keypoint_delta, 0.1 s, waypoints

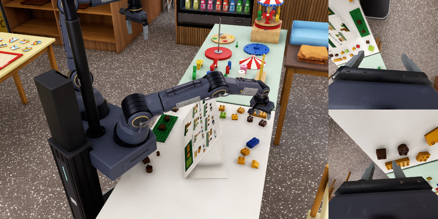R 471 1055 1390, 26 92 30, -75 0 66, 51. L -166 661 1594, 0 100 0, -72 0 69, 110. Base. Camera 1118, -3 58 81, 100 5 0

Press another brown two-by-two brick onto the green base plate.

R502507497501499503500499501 L499500501 B500500500
